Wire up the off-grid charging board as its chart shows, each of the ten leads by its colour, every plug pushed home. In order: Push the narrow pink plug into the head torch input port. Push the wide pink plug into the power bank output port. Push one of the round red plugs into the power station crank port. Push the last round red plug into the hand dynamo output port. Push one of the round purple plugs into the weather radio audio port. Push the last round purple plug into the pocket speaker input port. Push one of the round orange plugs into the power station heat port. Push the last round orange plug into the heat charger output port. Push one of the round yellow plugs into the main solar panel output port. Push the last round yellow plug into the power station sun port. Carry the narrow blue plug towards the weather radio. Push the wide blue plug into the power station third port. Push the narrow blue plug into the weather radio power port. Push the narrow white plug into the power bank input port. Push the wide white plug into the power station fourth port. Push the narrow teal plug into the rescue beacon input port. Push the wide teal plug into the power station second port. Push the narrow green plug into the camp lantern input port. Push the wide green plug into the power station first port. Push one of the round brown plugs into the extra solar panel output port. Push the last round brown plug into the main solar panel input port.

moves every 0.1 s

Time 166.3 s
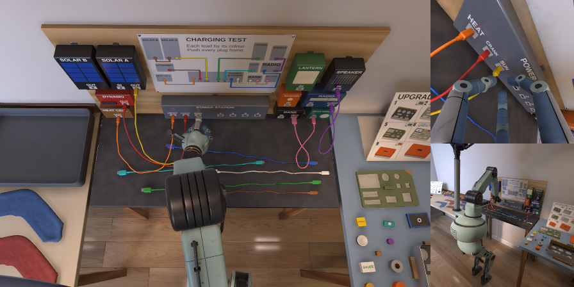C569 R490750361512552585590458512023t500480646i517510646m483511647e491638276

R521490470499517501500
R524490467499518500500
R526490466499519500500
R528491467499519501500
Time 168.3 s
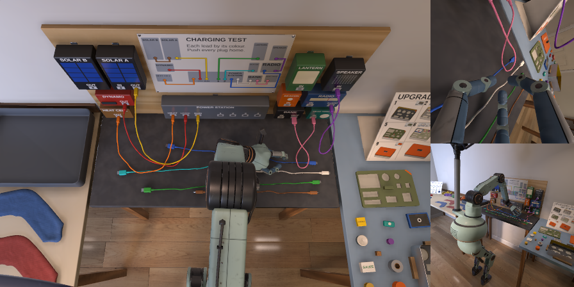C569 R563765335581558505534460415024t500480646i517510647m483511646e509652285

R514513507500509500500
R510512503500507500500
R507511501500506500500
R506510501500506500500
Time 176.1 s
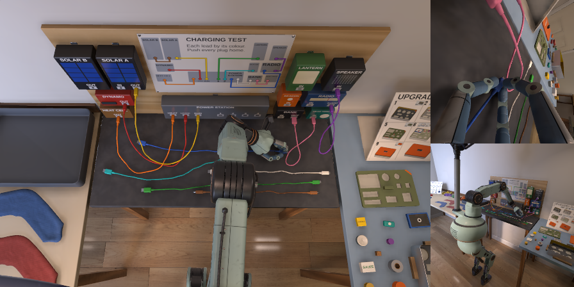C569 R567772346580558489517460410011t500484646i509505644m488508646e511673292

R500507504m502497499
Rt500501500m501499500
R500500500t500499500m499501500
Rt500497500i503501500m497502500
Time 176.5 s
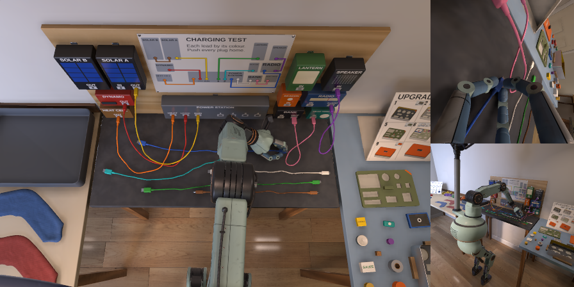C569 R567773347580558489517460410012t500483647i509505644m487509647e511675292

Rt500495499i505503500m496502499
R501501500t500496500
Ri505503501m496501500
R501502500i505503502
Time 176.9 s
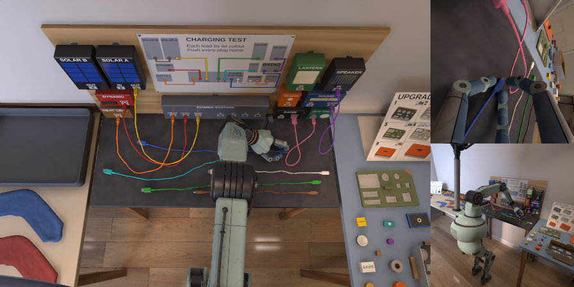C569 R568773347580558489517460410021t500479646i514508644m484511646e511675292

R501503500t500505500i498499502m504497500
R500504499t500503500i501501501m501499500
R500504499t500503499i495498498m505496498
Rt500506497i491495495m509494495
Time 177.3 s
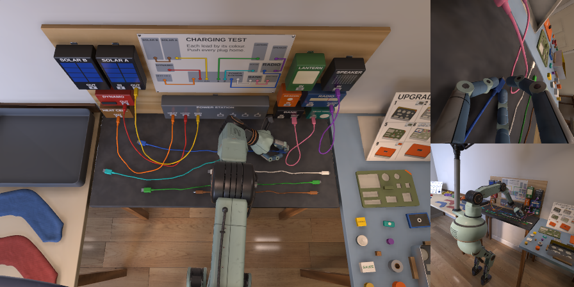C569 R568774347580558489517460410015t500485645i513508645m486509645e511676293

R500503500t500507497i490494495m510493495
R500503500m508494496
Rt500504499
Rm506492497
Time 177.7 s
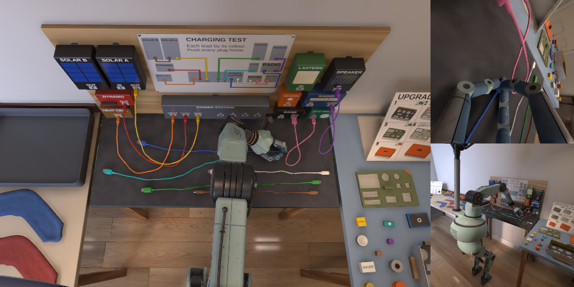C569 R568774347580558489517460410006t500487644i505503641m489510645e511676293

hold
hold
R500491499500499500500t500508496i495497497m510488492
R499478498t500510495i493496496m513487490
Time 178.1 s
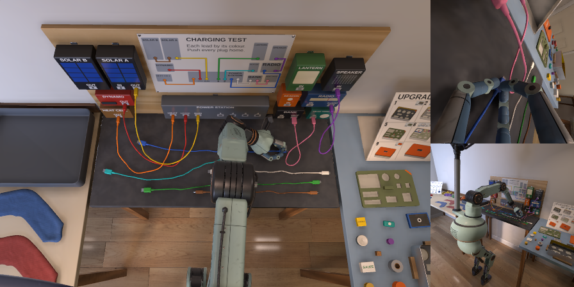C569 R568772347581558490517460410004t500486645i503501640m490509645e511675292

R500466496500496500500t500510496i495497498m511488493
R503459494500492500500t500508497i500500501m507490495
R506451494500490500500m507489495
R509448494500490501500t500508496
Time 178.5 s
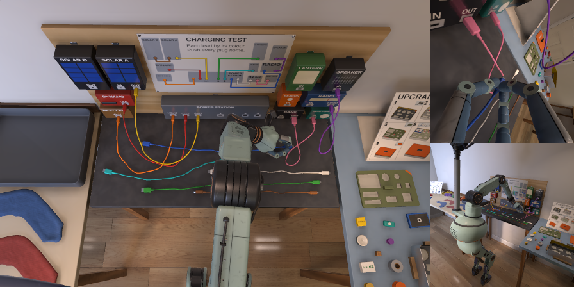C569 R569753345581558500528461413004t500486646i502501640m490509645e512656287

R511446496500492501500
R512446498500494500500
R513444499499494499500
R513446499499495500500m507488494
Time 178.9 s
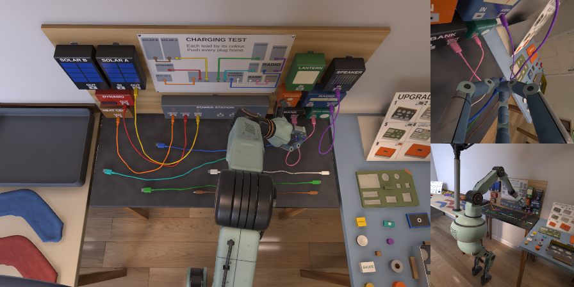C569 R574729344581559508538460416004t500486645i502501640m490509645e514636276

R512447499500495500500
R511446499500494500500
R511444500500494500500t500506497i502502501m504489496
R510446501500495500500i504503502m502491497
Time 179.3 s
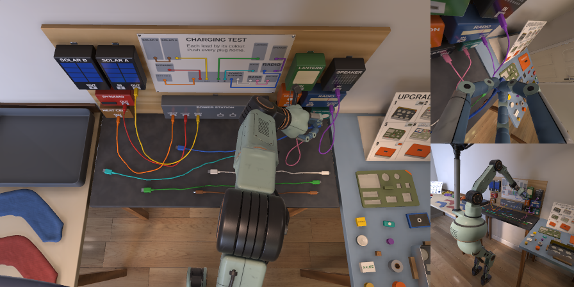C569 R579705344579559515545460420005t500485646i503502641m489508646e514623264

R510446502500495499500t500506497
R509446502500494499500
R509445502500494500500t500506498
R509447502500494500500
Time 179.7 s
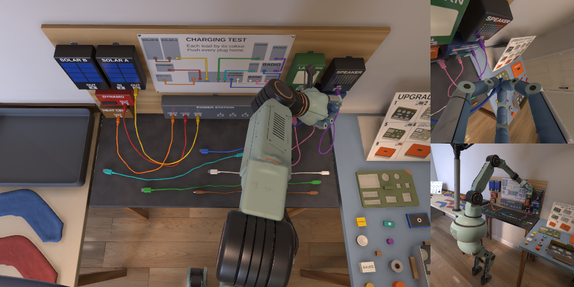C569 R583681345578559522552460424008t500485646i506503642m487507646e514615253

R508459501500490500500
R506476501500486500500
R502506499500483499500
R499534499501482499500
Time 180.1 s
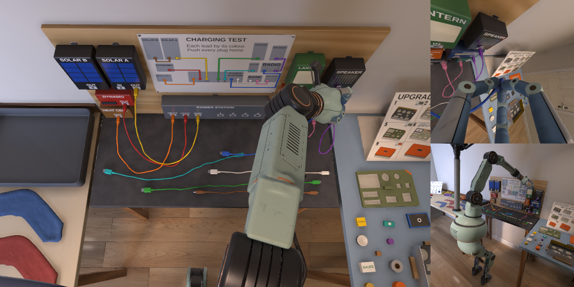C569 R585677346572558538567460437008t500485646i506504642m487507646e515609245

R497549499501482500500t500505497m506493496
R496552498500482500500t500507496i498499499m508492495
R496545498500483500500t500509495i496498498m510491494
R497539498500485501500t500510495i495497497m511490493
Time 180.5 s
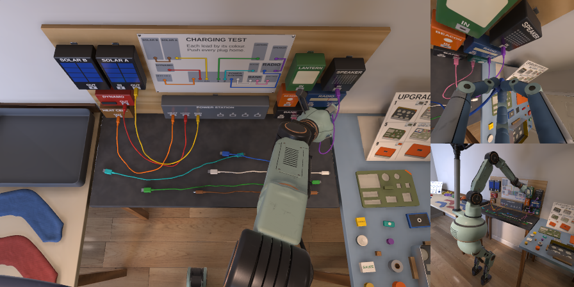C569 R583697346559558556580460456006t500486645i503502641m487508646e517610245

R498532499500487501500t500511495i494496497m513489492
R500527500500488500500t500509496i498498499m510490493
R501525500500487500500t500504498i505503503m504492497
R502522500500487500500t500506497i504502502m505491496
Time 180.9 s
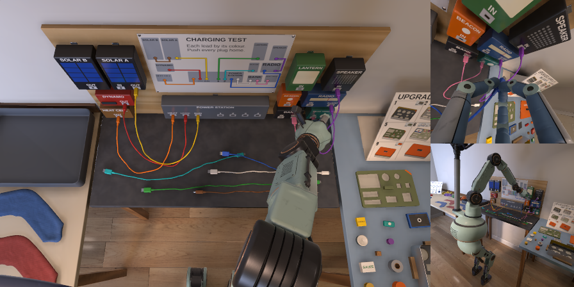C569 R583709346548558566587460472005t500486646i503502641m488508646e522613248

R502520501500487500500t500505498i505503503m503492497
R502519502500486500500i502501501
R503520502500485500500
R503523502500483500500
